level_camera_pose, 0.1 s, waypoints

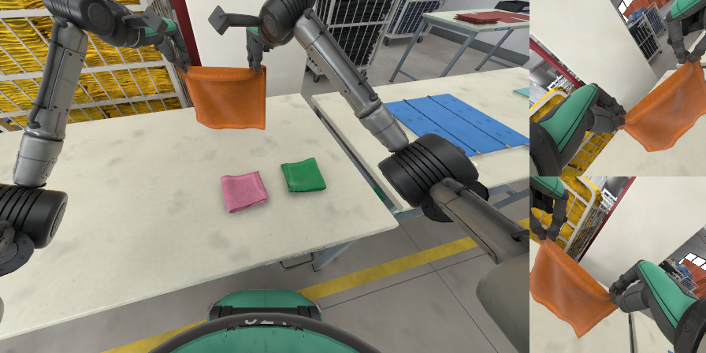R -26 186 522, -11 91 40, -23 -42 88, 0, tips 14 37 124, 24 50 126, 6 51 125, -10 43 56, -22 42 51. L -213 189 521, 12 91 40, -23 41 -88, 0, tips 14 -39 125, 24 -50 126, 6 -51 125, -10 -43 56, -22 -42 51. Base. Head 0 45. Camera 1282, 0 79 61, 100 0 0
R493547381489591540477458588000t500500500i500500500m500500500r500500500l500500500 L447547380512591540477541412000t500500500i500500500m500500500r500500500l500500500 B500500500 E500500

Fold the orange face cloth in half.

R494547381490592539477460589000t505533484i495483492m499485491l500500501 L447547380512591539477540412000t505464482i496516493m498515491r499501500 E501497
